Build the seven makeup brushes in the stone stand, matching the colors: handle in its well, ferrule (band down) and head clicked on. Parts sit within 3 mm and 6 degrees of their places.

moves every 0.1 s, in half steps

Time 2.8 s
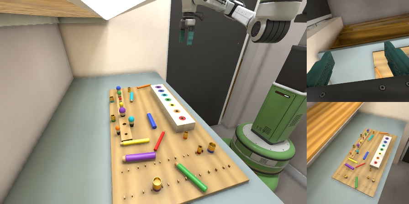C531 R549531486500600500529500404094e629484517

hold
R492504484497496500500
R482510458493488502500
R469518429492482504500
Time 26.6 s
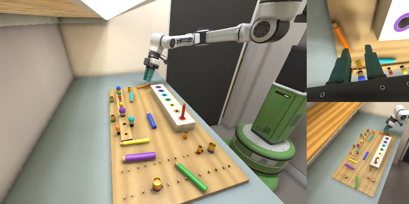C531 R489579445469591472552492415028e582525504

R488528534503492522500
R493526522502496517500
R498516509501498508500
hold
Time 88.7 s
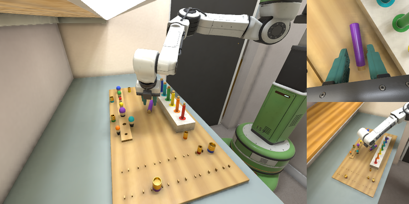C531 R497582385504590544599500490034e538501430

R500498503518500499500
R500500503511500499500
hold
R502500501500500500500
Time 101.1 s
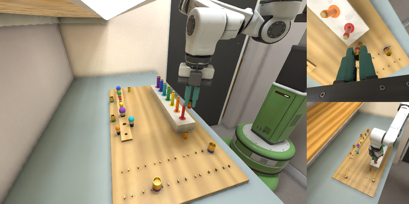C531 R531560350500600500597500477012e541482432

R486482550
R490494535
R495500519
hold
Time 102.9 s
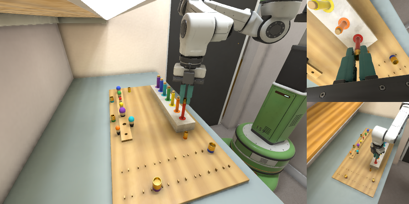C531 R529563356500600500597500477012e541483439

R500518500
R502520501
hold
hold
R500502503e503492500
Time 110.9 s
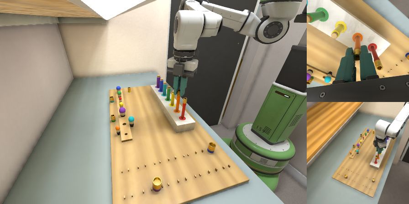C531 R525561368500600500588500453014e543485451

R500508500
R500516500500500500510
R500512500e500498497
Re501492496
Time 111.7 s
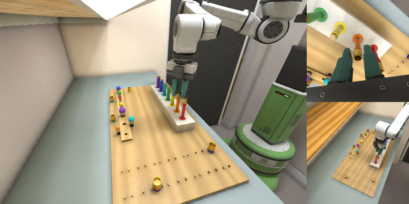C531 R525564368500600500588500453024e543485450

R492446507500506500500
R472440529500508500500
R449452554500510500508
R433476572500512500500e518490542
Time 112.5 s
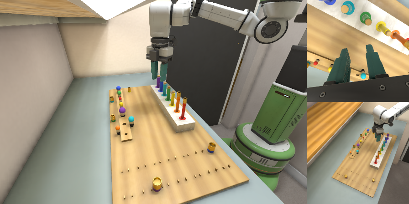C531 R506554388500600500582499443032e548483463

R428532578502508501500e503528522
R429534576500508500500e501532518
R430536575500508500500e500530513
R430540572500506503500
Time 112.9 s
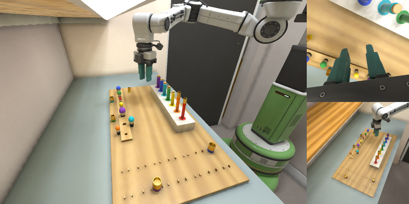C531 R489562407501600500578499437032e548489467

R431542570500506503500
R431546570500506500500
R432550569502506501500e487542484
R440550562502506501500e488536480
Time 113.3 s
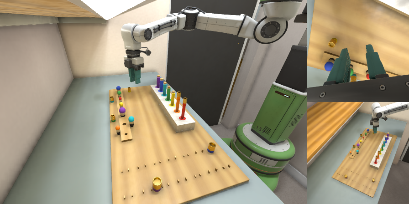C531 R474572421501600500575499434032e546499466

R448546553502506501500
R462538539
R474530526499504502500
R487516513
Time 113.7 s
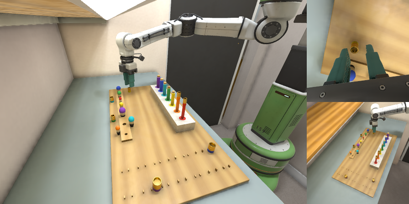C531 R466580430501600500573500432032e544506462

hold
hold
hold
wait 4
R500498497
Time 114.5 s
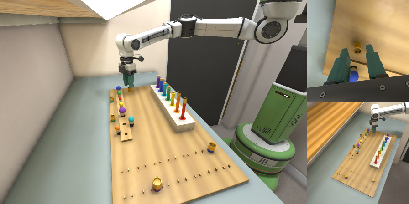C531 R465582431500600500573500431032e544506461

hold
R500498500
hold
R502510501
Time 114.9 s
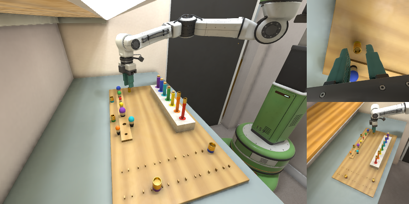C531 R465581431500600500573500431032e544506461

R500528500
R500536500500500500468
R500526500
R502512501
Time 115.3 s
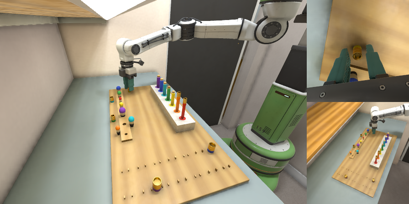C531 R465587431500600500573500431032e544510461

hold
hold
hold
hold
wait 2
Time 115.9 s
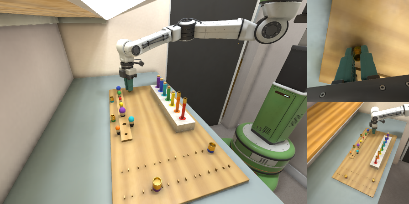C531 R465588431500600500573500431015e544510461

R514480486
R528460468e505462517
R545448446e508448519
R559448429
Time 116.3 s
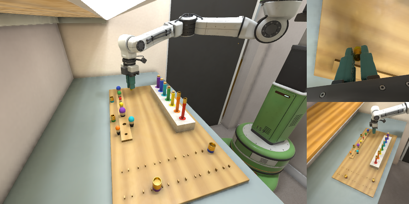C531 R470581425500600500573500431015e545504464

R569452420
R570452418
R573456418e504460498
R575458419e502458491
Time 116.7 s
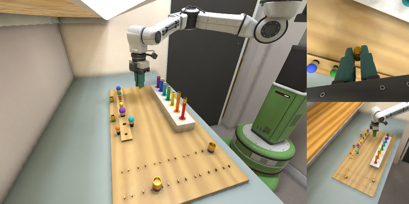C531 R485571408499600500573500431015e547495466

R579458423e503460492
R583460425e502464488
R588462432e503464490
R591466437
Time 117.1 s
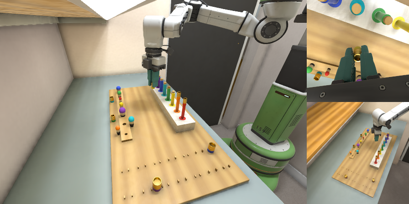C531 R502563392500600500573500431015e547487464

R586470446
R580478454
R563488466
R544498476e499488489
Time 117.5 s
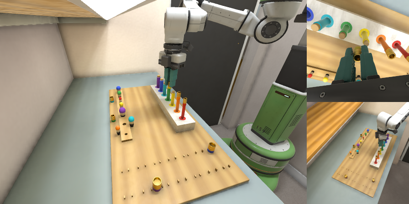C531 R519558382500600500573500431015e548483462

R523502487
hold
R501500498
hold
hold
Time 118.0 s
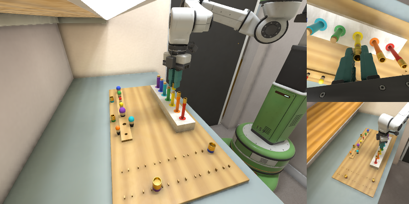C531 R522559381500600500573500431015e547482461

R500504500
R500510500
R500514500
R500514500
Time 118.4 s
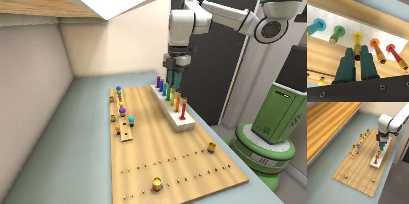C531 R522561381500600500573500431015e547483461

R500510500
hold
hold
hold
R502506501
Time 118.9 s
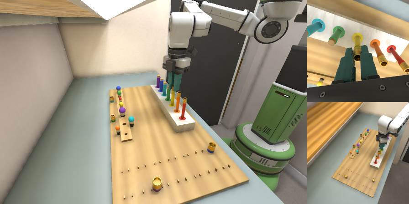C531 R522562381500600500573500431015e547484461

R502514501
R500518500
R500518500
R502518501
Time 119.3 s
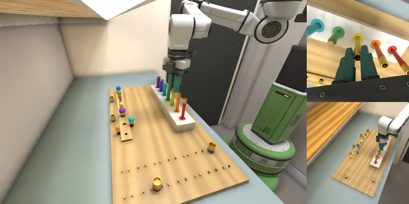C531 R522563380500600500573500431015e546485461

R502518501
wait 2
R502500501
R502486501
R500484500
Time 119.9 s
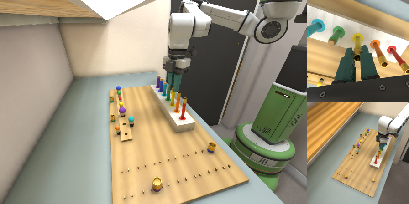C531 R522562381500600500573500431015e547485461

R500488500
hold
hold
R500508500
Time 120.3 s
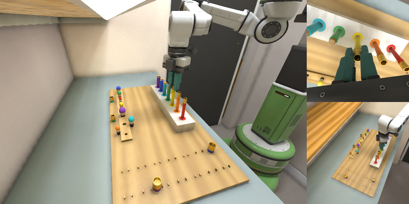C531 R522561381500600500573500431015e547484461

R500516500500500500510e498502496
R502514501
hold
hold
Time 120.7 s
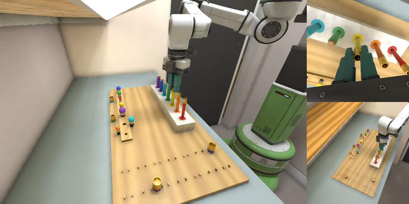C531 R522563381500600500573500431020e547484461

hold
hold
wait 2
R483486486498504506500
R463474473497512510500
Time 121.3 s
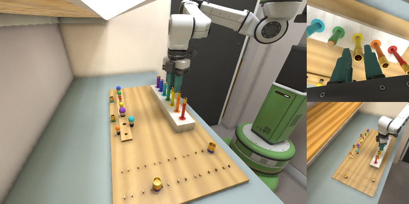C531 R521563380499600499572500430025e547484460

R436476462495518516500
R415488453492522519508e484504456
R405500450491522521500e482512452
R402504453491522521500e480518448
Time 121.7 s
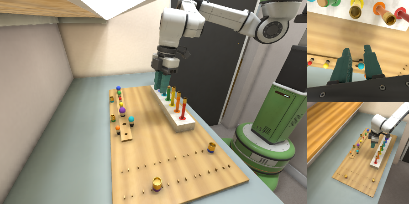C531 R504560370486599496561505421025e543485452

R400510459489522520500e482526455
R398516465488522518500e482536458
R397522475488520518500e484540462
R397528485488520518500e486544466
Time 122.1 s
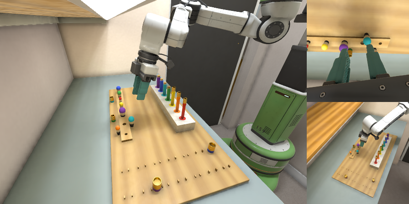C531 R483563363472596491547506412033e540491443

R399536491489518517500e489546468
R403542497489518517500e491550470
R417548498488516516500e491554473
R433554500489514514500e495554481
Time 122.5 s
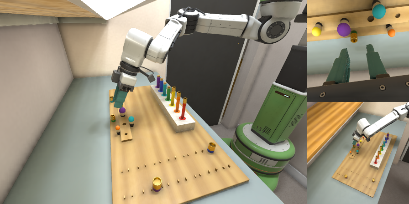C531 R465570362462592489535503407033e538502436

R456552501491510511500e496544486
R477542500494508508500
R493524499
hold
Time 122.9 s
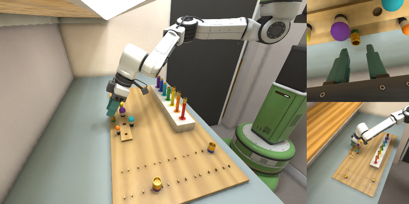C531 R457580361455588487529500404033e538509434

hold
hold
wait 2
R500498503
hold
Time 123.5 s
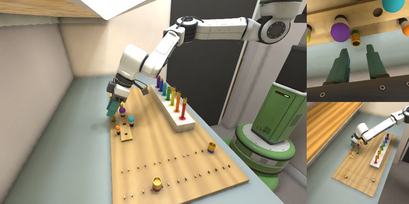C531 R457580362455588487529500404033e538509434

hold
R500500500
hold
R500502500
R500518500
R500532500500500500467
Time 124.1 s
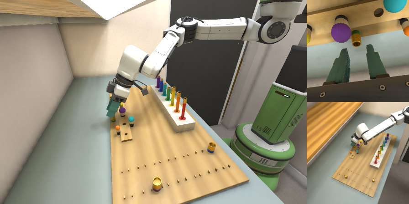C531 R457581362455588487529500404033e538510434

R501530498
R500518500
hold
hold
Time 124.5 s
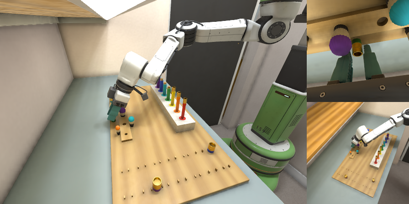C531 R457586362455588487529500404020e538513433

hold
hold
R503474500500496500500
R508448499500494500500e497462513
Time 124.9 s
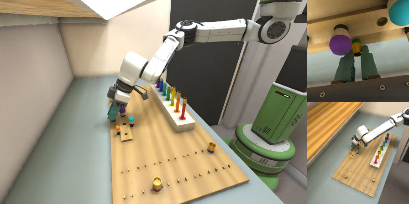C531 R457586362455588486529500404017e538512434

R517422504501490498500e502446527
R530412511501488498500e504442539
R545412521501486498500e512434558
R560426527501484498500
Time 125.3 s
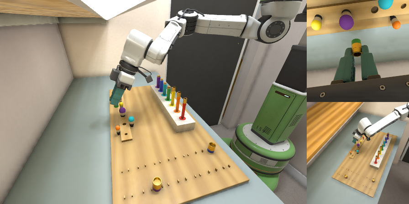C531 R463567364457588483537501407017e539500442

R572440535500482497500
R580454541498482499500e528458581
R585468544500482500500e535460584
R589474545500482500500e539466582
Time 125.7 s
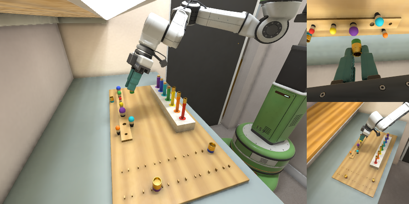C531 R479557372459588478549501413017e545490459

R591484547500480497500e540480578
R591492547500478497500e545484579
R591498547498478499500e548484574
R591502547500478500500
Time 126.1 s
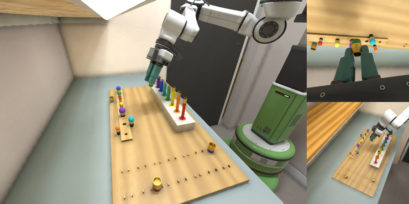C531 R498554382463589472561500421017e554486476

R586504543500480500500
R575508537498482499500
R557510528498486499500
R539512518500490500500
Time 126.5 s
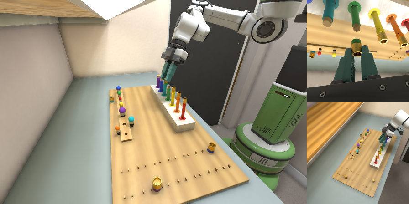C531 R514556390467588467571500430017e563486488

R521508509500494500500e511502512
R508504503e505496504
hold
hold
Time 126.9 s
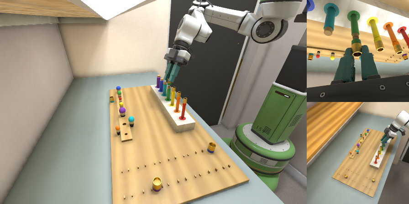C531 R517557391468588466573500431017e565486490

hold
R500504500
R500510500501500498500
R500514500
R502514501
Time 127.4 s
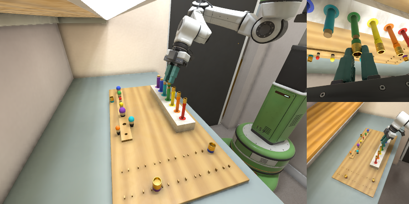C531 R516559391469589466573500431017e564487489

R502510501
hold
hold
R500498500
R500500500
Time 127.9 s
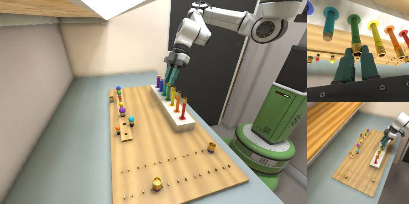C531 R517560391469589466573500431017e564489490

R500506500
R500516500
R500518500
R500518500
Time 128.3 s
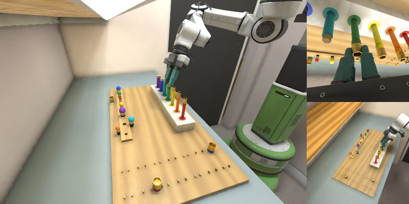C531 R516561391468588466573500432017e564490490

R502520501
hold
hold
hold
